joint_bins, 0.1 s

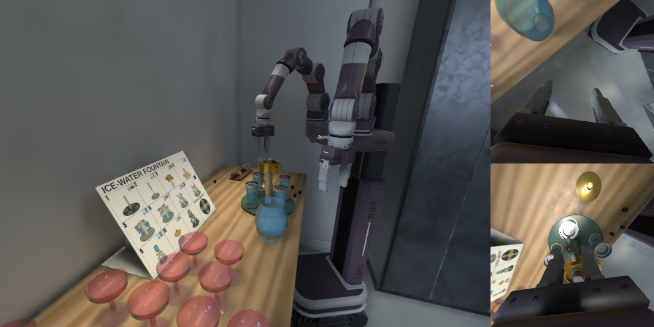R joints -32 25 33 85 0 37 -75, 412 29 248, 0 0 -100, -96 -29 0, 34. L joints 50 15 33 109 0 22 60, 268 436 241, 1 1 -100, -94 -34 -1, 73. Torso joints 846. Base. Camera 622 1030 507, -12 -95 -30, -99 12 1

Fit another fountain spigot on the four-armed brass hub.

139 124 131 133 128 124 142 93 128 128 128 128 128 128 128 198 128 128 128 128
